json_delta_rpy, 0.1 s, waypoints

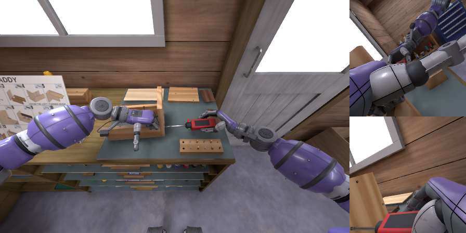R 476 -122 90, 7 88 -48, 94 10 31, 36, tips 15 20 124, 20 70 125, 4 71 125, -12 70 121. L 450 81 72, 5 -41 -91, -6 91 -41, 8, tips 123 -19 41, 20 -42 64, 7 -42 61, -10 -38 59. Base. Head 0 49. Camera 159 -1 500, 66 0 -75, 0 -100 0

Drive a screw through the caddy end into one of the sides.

{"right": {"position": {"x": -0.5, "y": 6.6, "z": -1.0}, "rotation": {"roll": 0.1, "pitch": 0.2, "yaw": 0.4}, "grip": 0.23, "thumb": {"thumb_x": 6.9, "thumb_y": 38.5, "thumb_z": -14.1}, "index": {"index_x": -0.8, "index_y": -20.5, "index_z": -6.1}, "middle": {"middle_x": 1.2, "middle_y": -10.7, "middle_z": -3.8}, "ring": {"ring_x": 0.3, "ring_y": -4.5, "ring_z": -1.0}}, "left": {"position": {"x": -2.3, "y": -3.9, "z": -14.0}, "rotation": {"roll": 0.2, "pitch": 1.0, "yaw": -0.1}, "thumb": {"thumb_x": 0.6, "thumb_y": -0.2, "thumb_z": 0.2}, "index": {"index_x": 0.0, "index_y": 0.0, "index_z": -0.1}, "middle": {"middle_x": -2.9, "middle_y": 0.0, "middle_z": 8.0}, "ring": {"ring_x": 0.0, "ring_y": -0.1, "ring_z": 0.2}}, "base": {"forward": 0.1, "left": 0.4, "turn_left": 0.0}, "head": {"pan": -0.2, "tilt": -0.2}}
